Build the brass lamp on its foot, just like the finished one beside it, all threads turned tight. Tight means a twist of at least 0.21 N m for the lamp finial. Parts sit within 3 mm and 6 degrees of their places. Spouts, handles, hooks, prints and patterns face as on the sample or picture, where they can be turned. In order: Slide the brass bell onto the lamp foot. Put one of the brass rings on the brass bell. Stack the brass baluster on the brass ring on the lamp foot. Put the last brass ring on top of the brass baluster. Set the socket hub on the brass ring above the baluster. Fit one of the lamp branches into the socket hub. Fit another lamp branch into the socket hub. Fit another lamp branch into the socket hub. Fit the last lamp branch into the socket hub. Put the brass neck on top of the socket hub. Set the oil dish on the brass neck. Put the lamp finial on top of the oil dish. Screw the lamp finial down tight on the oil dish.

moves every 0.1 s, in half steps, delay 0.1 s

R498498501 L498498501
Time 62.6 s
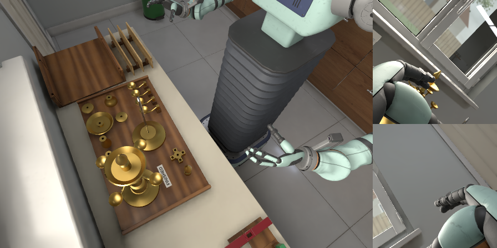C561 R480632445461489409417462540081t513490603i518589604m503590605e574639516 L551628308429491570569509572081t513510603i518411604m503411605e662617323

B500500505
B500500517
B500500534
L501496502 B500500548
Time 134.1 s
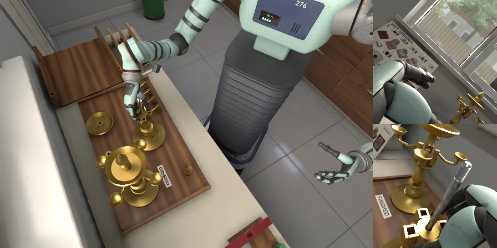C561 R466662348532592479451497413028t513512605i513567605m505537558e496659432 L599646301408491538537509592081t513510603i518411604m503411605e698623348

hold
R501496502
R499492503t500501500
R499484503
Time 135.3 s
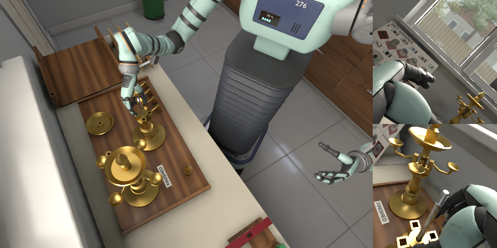C561 R466653349532592479451497413027t513512605i513567605m505537562e492656431 L599646301408491538537509592081t513510603i518411604m503411605e698623348

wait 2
Rt500498501i500503501m500500504
Rt500491501i501510501m499504519
Rt500483500i503515500m498523537
Rt500481498i505518498m498543537
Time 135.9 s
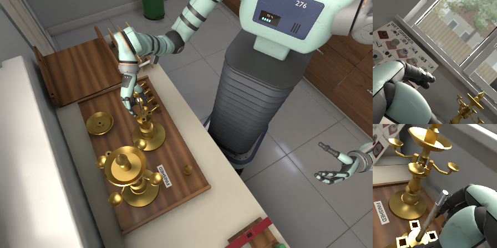C561 R465653349532592479451497413032t513509605i513571606m505537568e492656431 L599646301408491538537509592081t513510603i518411604m503411605e698623348

Rt500485498m499544523
Rm500533507
Rm500517500
hold
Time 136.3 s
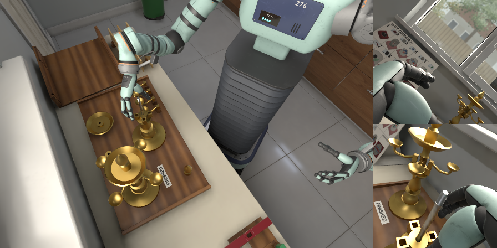C561 R465653349533592479451497413081t513490603i518588604m503582606e492656431 L599646301408491538537509592081t513510603i518411604m503411605e698623348

R499494503500498500500t500504501i500495501m500497500
R496474509500494500500t500510501i500489501m500489500e490490495
R492454521500490500500t500515501i500486501m500488500e477480497
R487448545500484500500t500514501i500489500m500488500
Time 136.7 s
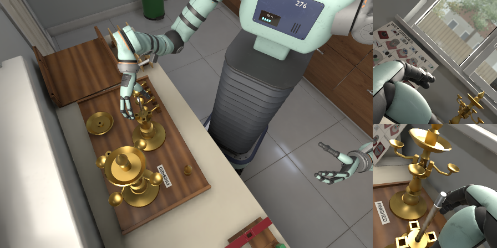C561 R465650350533592480453497412072t513496604i518580606m503581605e489653431 L599646301408491538537509592081t513510603i518411604m503411605e698623348

R484456566500478500500t500512500i500489500m500488500
R486484578501472497500t500512500i500489500m500488500
R493514579501468497500t500502500i500499500m500499500
R502540566501466497500t500506500i500497500m500499500e507514543
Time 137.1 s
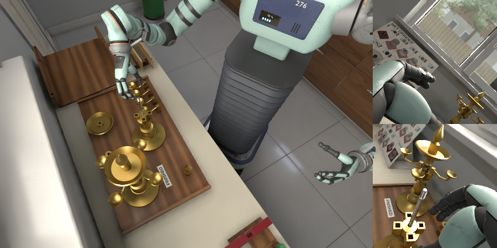C561 R462644364537592486470498405043t513511605i518567606m503567605e483651442 L599646301408491538537509592081t513510603i518411604m503411605e698623348

R509560550501464497500t500503500i500496500m500496500e518520526
R512570535502462499500i500495500m500495500e519520516
R514570524502464499500t500503500m500495500e516516507
R516568516503464498500t500504499i500497499m500499499e514512496
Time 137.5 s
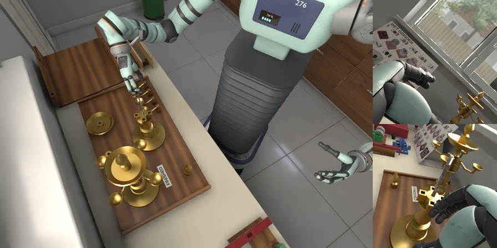C561 R464656374540592496493498400038t513514605i518564606m503565605e487654446 L599646301408491538537509592081t513510603i518411604m503411605e698623348

R519566512503464498500t500501500i500499500m500499500e513510490
R519566508502464499500e512508486
R519568505502464499500t500499500e511506479
R518570503502464499500e512506474
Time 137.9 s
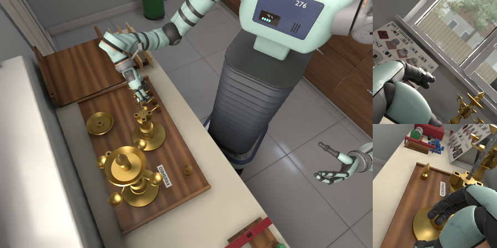C561 R468674377540591510524500403034t513516605i518562606m503563605e490657443 L599646301408491538537509592081t513510603i518411604m503411605e698623348

R518570503503466501500
R515560502501476502500
R512546504500486500500
R508524505
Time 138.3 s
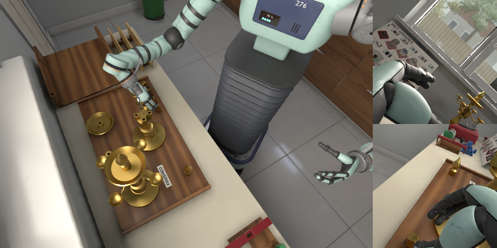C561 R472688377538591519545500411034t513516604i518563606m503563605e493659439 L599646301408491538537509592081t513510603i518411604m503411605e698623348

hold
hold
hold
R501508502t500503500i500496500m500497500
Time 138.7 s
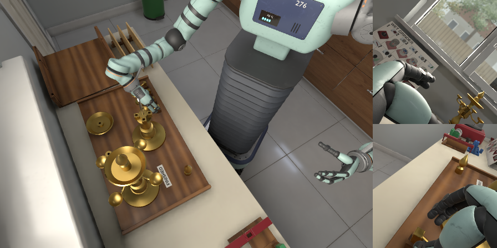C561 R472690377538590520546501411034t513516604i518563606m503563605e494659439 L599646301408491538537509592081t513510603i518411604m503411605e698623348

R502518503t500505500i500494500m500495500
R503520505i500494500m500495500
R505518504498500501500t500504500i500493500m500495500
R504514502t500504500i500493500m500495500
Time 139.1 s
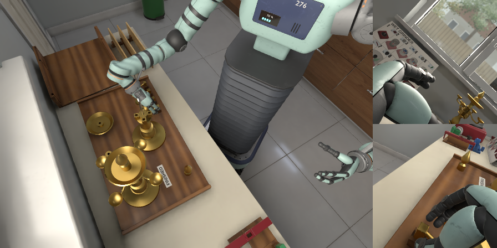C561 R473694378538591520546501411025t513520604i518557606m503558605e495660438 L599646301408491538537509592081t513510603i518411604m503411605e698623348

R502510503t500504500i500493500m500495500e510504489
R501504502t500504500i500493499m500495500e507502491
Rt500504500i500493499m500495500
Rt500504500i500499499m500495500
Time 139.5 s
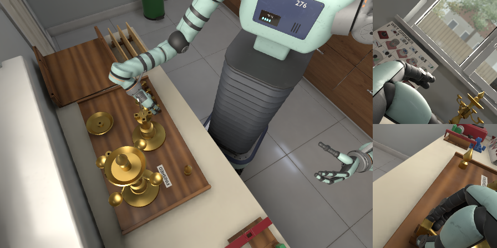C561 R473697378537591520546500411014t513524604i518549606m503552605e497661437 L599646301408491538537509592081t513510603i518411604m503411605e698623348

Rt500504500m500495500
Rt500499500m500495500
Rt500499500m500495500
Rm500494500
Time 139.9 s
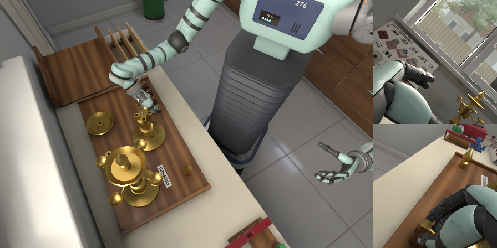C561 R473697378537591520546500411010t513526605i518550605m503547606e497661437 L599646301408491538537509592081t513510603i518411604m503411605e698623348

Rt500507498i499497499m500499499
Rt501513497i499493498m500498498
Rt501517495i499491497m501497497
Rt501515495
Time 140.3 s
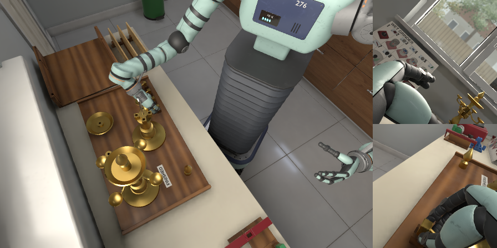C561 R473697378537591520546500411007t513528604i517549605m503545605e497661437 L599646301408491538537509592081t513510603i518411604m503411605e698623348

Ri500490496m501495497
R501494502
R501482502
R499470503
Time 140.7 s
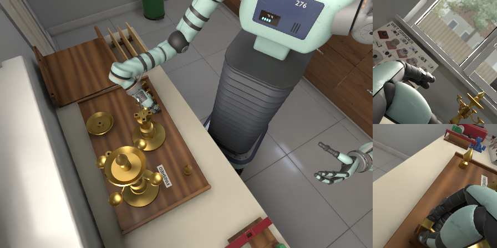C561 R473696378537591520546500411006t513529604i518549605m504545605e497661437 L599646301408491538537509592081t513510603i518411604m503411605e698623348

R499462503500504500500
R501460502500510500500
R501456502502520499500
R499454503503530498500e505506520
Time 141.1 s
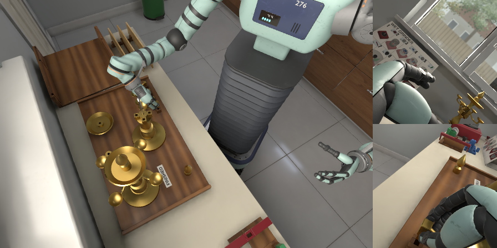C561 R473687378538591517538501408006t513529604i518549605m504545605e495660442 L599646301408491538537509592081t513510603i518411604m503411605e698623348

R498456504503536498500
R499458503503536498500
R498458501502536499500
R498460501502536499500
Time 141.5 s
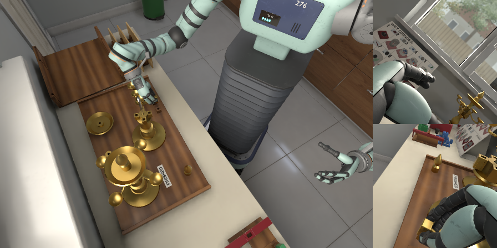C561 R473678378543590508512503401006t512529604i518549605m504545605e496662447 L599646301408491538537509592081t513510603i518411604m503411605e698623348

R500462500502536496500e512508512
R500462500502536496500t503514496
R500464500502536499500
R500464500502534499500
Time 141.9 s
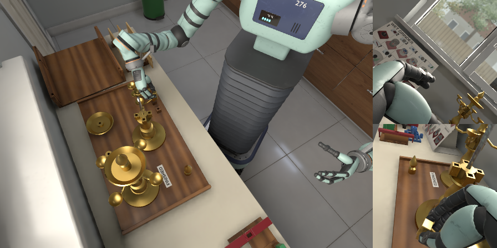C561 R473670377545589498484505401006t513528604i518549605m504545605e498663450 L599646301408491538537509592081t513510603i518411604m503411605e698623347

R500464500502534496500
R499464498502536496500e504502502
R498464497501536497500e505504497
R498464497501536497500e502502499
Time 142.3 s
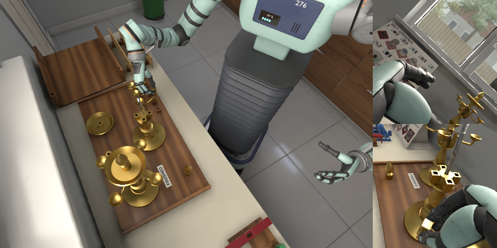C561 R473663376545588487458507409006t513528605i518549605m504545605e499663451 L599646301408491538537509592081t513510603i518411604m503411605e698623347

R500464496501536497500e497498499
R499464494501534497500e495496496
R498466492501534497500t503515495m499496498e493496492
R498466492502536496500e489494490
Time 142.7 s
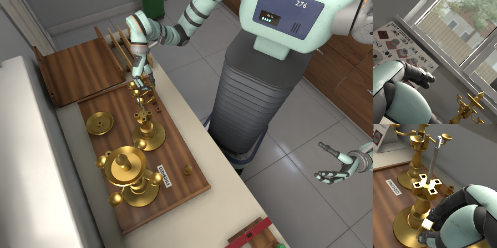C561 R472656373541588476436509424006t513528605i518549605m504545605e498663450 L599646301408491538537509592081t513510603i518411604m503411605e698623347

R497466490501536495500
R496466486500536496500
R494468483499536498500
R492470479499536498500
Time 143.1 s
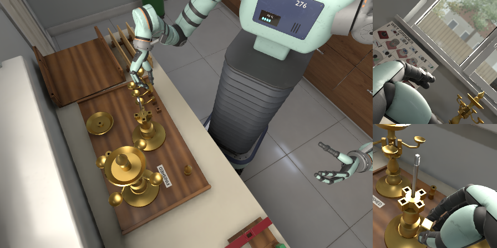C561 R471650370537587466419512442006t513529605i518549605m503545605e495661448 L599646301408491538537509592081t513510603i518411604m503411605e698623347

R490474476501536497500e492490460
R487480471500534496500
R487490466498534497500
R484500465499536498500
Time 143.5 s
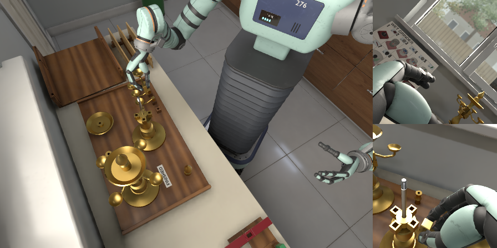C561 R468645364529586457407514465006t513529605i518549605m503545605e493659440 L599646301408491538537509592081t513510603i518411604m503411605e698623348

R484514470499536498500
R487526475499532498500
R493530488499520498500
R496526498499512498500
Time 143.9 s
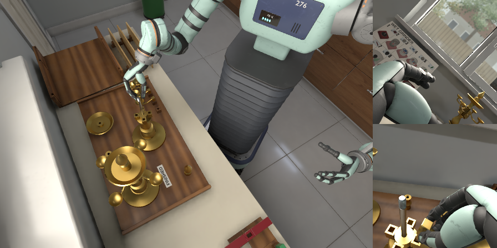C561 R465650357519585451402515489006t513529605i518549605m503545605e496659433 L599646301408491538537509592081t513510603i518411604m503411605e698623348

R499514503
hold
Rt502515495m501497499
hold
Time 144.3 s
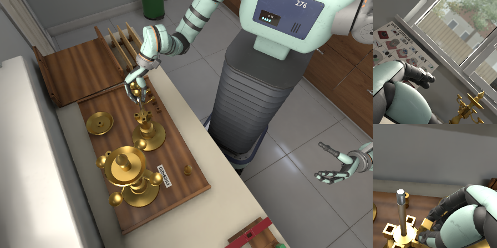C561 R465653356518585450402516493006t513529605i518549605m503546605e497660434 L599646301408491538537509592081t513510603i518411604m503411605e698623348

R501498502
R499500503497498499500
R498504501495494499500
R498504501496494500500
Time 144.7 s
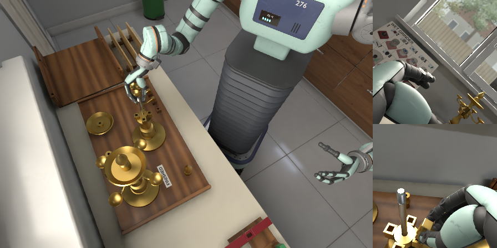C561 R465653356519584449402516490006t513529604i518549605m504546606e497660436 L599646301408491538537509592081t513510603i518411604m503411605e698623348

R498502504498494501500
R495500503500488500500
R494500501500482500500
R491498501499478498500
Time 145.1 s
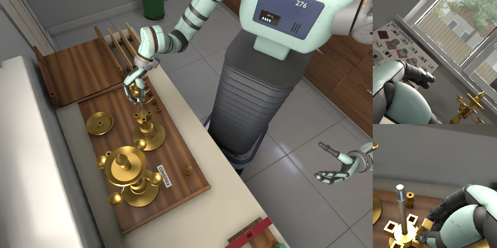C561 R464654356523584450403516481006t513529604i518549605m504546606e495660439 L599646301408491538537509592081t513510603i518411604m503411605e698623348

R489498502499476498500
R490498499500476500500
R490498499501478502500
R495498499502480503500
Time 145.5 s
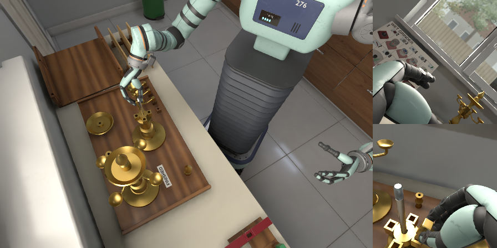C561 R462654356531583455407516466006t513529604i518549605m504546606e492658440 L599646301408491538537509592081t513510603i518411604m503411605e698623348

R498498497504482507500
R502500496507486515500
R505500497505492520500
R504498500503496512500
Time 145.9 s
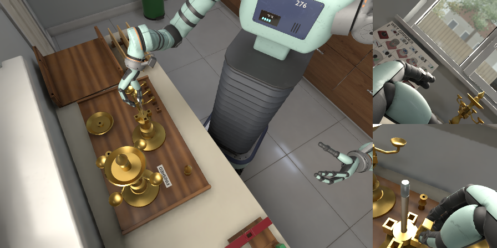C561 R462655355528588462411509455006t513529604i518549605m504546606e490656441 L599646301408491538537509592081t513510603i518411604m503411605e698623348

hold
hold
hold
hold
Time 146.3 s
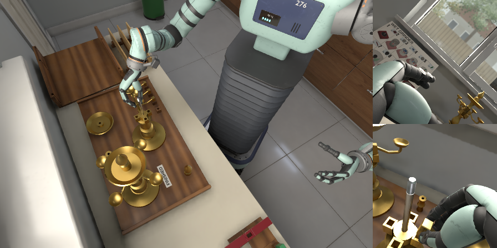C561 R462655355527589463411508455006t513529604i518549605m504546606e490656441 L599646301408491538537509592081t513510603i518411604m503411605e698623348

R501498502t504514495m500495498
hold
hold
R500500500502494508500
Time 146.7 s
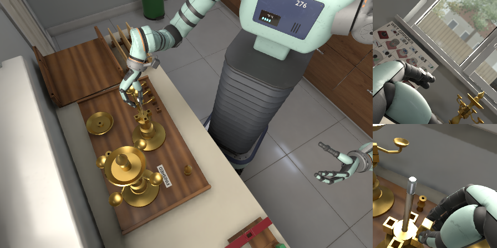C561 R462655355527589463411508455006t513529604i518549605m503545606e490656441 L599646301408491538537509592081t513510603i518411604m503411605e698623348

R502502496507488515500
R503504498507492515500
R504504500504498511500
R504504500501500506500
